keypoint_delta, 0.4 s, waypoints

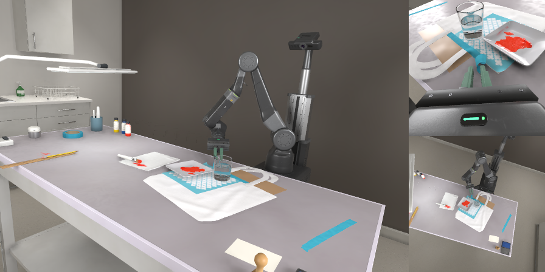R 98 417 1291, 1 53 -85, -100 0 0, 16. Camera 450, 2 23 97, 100 -7 0

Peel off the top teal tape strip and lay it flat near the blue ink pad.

R501513479499501501499501501
